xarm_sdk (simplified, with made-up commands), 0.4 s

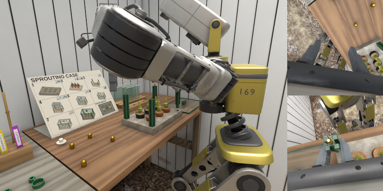R 193 -209 959, -60 23 -77, 35 94 0, 21. L 350 240 1061, 0 0 -100, 44 -90 0, 64. Base. Camera 93 696 1156, 31 -92 -25, -95 -32 -2
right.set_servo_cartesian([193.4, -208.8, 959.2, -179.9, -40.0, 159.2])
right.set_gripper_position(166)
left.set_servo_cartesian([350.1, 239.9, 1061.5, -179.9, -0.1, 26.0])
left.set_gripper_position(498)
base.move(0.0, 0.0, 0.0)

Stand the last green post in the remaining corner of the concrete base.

right.set_servo_cartesian([191.6, -205.7, 951.4, -180.1, -40.1, 160.7])
right.set_gripper_position(90)
left.set_servo_cartesian([349.7, 239.4, 1061.7, -180.0, 0.0, 26.0])
base.move(-0.1, 0.0, 0.0)
